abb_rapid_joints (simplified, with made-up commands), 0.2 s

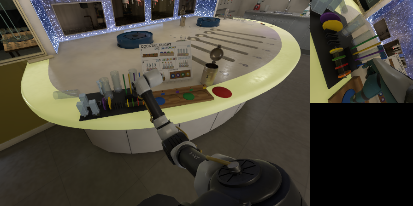R joints 36 16 86 4 -77 -17, 616 -387 105, 13 -34 -93, 99 12 9, 62, tips 15 -5 125, 15 100 125, 6 44 74, -10 40 67, -21 39 60. Torso joints 405. Base. Head -35 41. Camera 65 -53 595, 60 -43 -67, -58 -81 0
MoveAbsJ [36.3,15.6,86.4,3.7,-76.7,-16.5], v10, fine, tool0;
g_MoveTo 62.2;
Set_thumb [14.8,-5.5,124.5];
Set_index [14.6,99.6,124.9];
Set_middle [6.0,43.8,73.7];
Set_ring [-9.8,39.8,66.6];
Set_little [-21.5,38.7,59.7];
Set_torso [405.3];
Set_base [0.0,0.0,0.0];
Set_head [-35.5,41.4];

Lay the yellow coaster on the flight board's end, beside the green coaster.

MoveAbsJ [41.4,9.6,83.0,0.2,-80.2,-7.7], v300, fine, tool0;
g_MoveTo 62.0;
Set_thumb [14.6,-5.4,124.6];
Set_index [15.3,99.4,125.7];
Set_middle [6.1,43.8,73.8];
Set_ring [-9.9,39.8,66.5];
Set_little [-21.3,38.6,59.7];
Set_base [0.0,0.2,0.0];
Set_head [-35.4,41.3];
